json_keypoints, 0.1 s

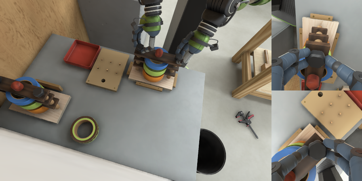R 427 -66 1011, 23 -14 -96, -34 -94 5, 25, tips 0 -22 145, 12 20 146, -12 20 146. L 369 95 1012, 5 -26 -96, 93 36 -5, 25, tips 0 22 144, 12 -20 146, -12 -21 146. Base. Camera 820 149 1521, -38 -20 -91, -58 82 6
{"right": {"points": [398.6, -49.6, 1126.7, 434.4, -45.2, 1010.1, 419.2, -87.0, 1012.3], "thumb": [0.0, -21.6, 144.6], "index": [11.5, 19.8, 146.3], "middle": [-11.5, 20.4, 146.2]}, "left": {"points": [363.0, 126.4, 1127.3, 390.3, 103.3, 1010.5, 348.2, 87.0, 1012.7], "thumb": [0.0, 21.8, 144.2], "index": [11.5, -19.9, 145.7], "middle": [-11.5, -21.2, 145.8]}, "base": [0.0, 0.0, 0.000]}

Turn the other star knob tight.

{"right": {"points": [407.7, -39.1, 1127.9, 438.6, -54.6, 1012.1, 418.3, -75.4, 1013.1], "thumb": [0.0, -10.0, 141.0], "index": [11.5, 10.0, 143.2], "middle": [-11.5, 9.6, 142.9]}, "left": {"points": [376.9, 126.6, 1128.4, 386.5, 93.4, 1012.5, 355.9, 95.0, 1013.5], "thumb": [0.0, 4.8, 138.2], "index": [11.5, -9.1, 142.1], "middle": [-11.5, -8.9, 142.0]}, "base": [-0.1, 0.0, 0.000]}
